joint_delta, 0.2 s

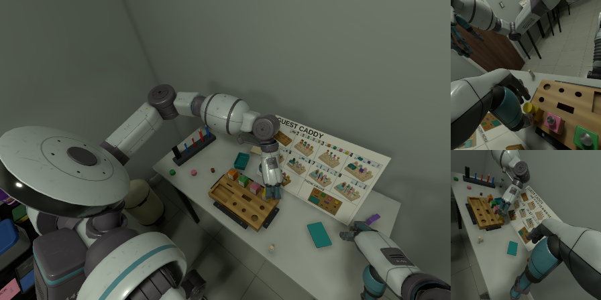R joints 25 69 60 116 103 -106 -14, 454 -566 1064, 0 1 -100, 83 56 0, 119, tips 21 -14 152, 30 130 154, 6 130 155. L joints 136 9 -95 90 129 -65 -57, 590 -248 916, 1 2 -100, 64 77 2, 37, tips 22 -29 153, 34 -87 155, 9 -87 155. Torso joints 279. Camera 221 -454 1634, 45 50 -74, 63 -76 -13

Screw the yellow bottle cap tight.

R501500500500499499499500t500500500i500500500 L561540437592432677751499t500500500i500499500m500500500
